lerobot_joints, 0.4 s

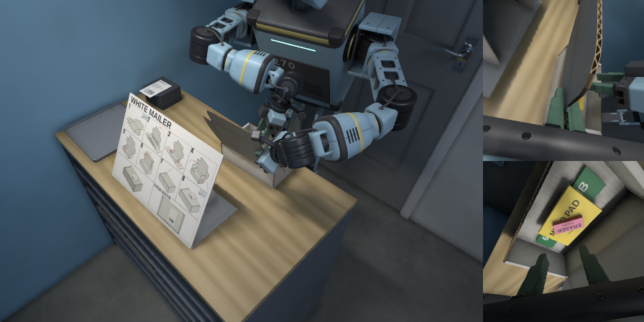R joints 124 -3 -100 96 85 -100 -30, 432 31 109, 24 -32 -91, 79 61 -1, 48. L joints 117 30 -93 64 -39 83 -60, 565 102 169, -35 -68 -65, -93 15 34, 3. Torso joints 405. Base. Camera 1185 434 836, -60 -38 -71, -53 85 -2
{"right_j1.pos": 124.2, "right_j2.pos": -2.6, "right_j3.pos": -99.7, "right_j4.pos": 96.3, "right_j5.pos": 84.8, "right_j6.pos": -100.1, "right_j7.pos": -30.1, "right_grip.pos": 43, "left_j1.pos": 117.0, "left_j2.pos": 29.6, "left_j3.pos": -92.7, "left_j4.pos": 64.2, "left_j5.pos": -39.3, "left_j6.pos": 83.2, "left_j7.pos": -60.1, "left_grip.pos": 2, "t1.pos": 404.6, "forward.pos": 0.0, "left.pos": 0.0, "turn_left.pos": 0.0}

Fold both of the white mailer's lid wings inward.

{"right_j1.pos": 120.1, "right_j2.pos": 21.1, "right_j3.pos": -90.1, "right_j4.pos": 112.0, "right_j5.pos": 94.0, "right_j6.pos": -95.0, "right_j7.pos": -15.9, "right_grip.pos": 27, "left_j1.pos": 117.2, "left_j2.pos": 32.3, "left_j3.pos": -92.4, "left_j4.pos": 69.4, "left_j5.pos": -41.0, "left_j6.pos": 79.5, "left_j7.pos": -60.5, "left_grip.pos": 0, "t1.pos": 405.1, "forward.pos": -0.1, "left.pos": 0.1, "turn_left.pos": 0.0}
